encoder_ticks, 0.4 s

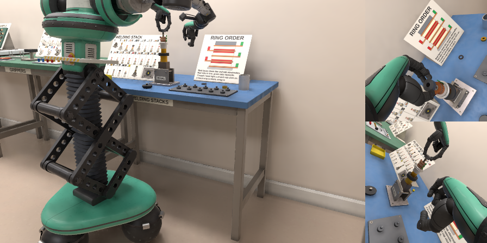R joints 95 103 -96 124 142 -42 -68, 400 -260 982, 21 37 -90, 45 78 43, 21, tips 16 22 106, 17 72 108, 7 43 74, -10 40 66, -21 39 59. L joints 92 23 -70 109 58 -91 60, 474 -48 1052, 0 0 -100, -94 34 0, 23, tips 15 -23 124, 23 -61 126, 6 -61 125, -10 -43 56, -22 -42 51. Torso joints 241. Base. Camera -790 -1147 1049, 76 58 -30, 61 -79 -1
3123,3215,961,3456,3662,1568,1274,21,16,22,106,17,72,108,7,43,74,-10,40,66,-21,39,59,3093,2309,1252,3291,2703,1010,2730,23,15,-23,124,23,-61,126,6,-61,125,-10,-43,56,-22,-42,51,241,0,0,2048

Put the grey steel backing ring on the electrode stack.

3123,3215,961,3456,3662,1568,1274,21,16,22,106,16,72,108,7,44,73,-10,40,66,-22,39,59,3070,2317,1236,3302,2678,1027,2737,8,15,-33,122,23,-56,124,6,-58,124,-10,-43,56,-21,-42,51,241,0,0,2048
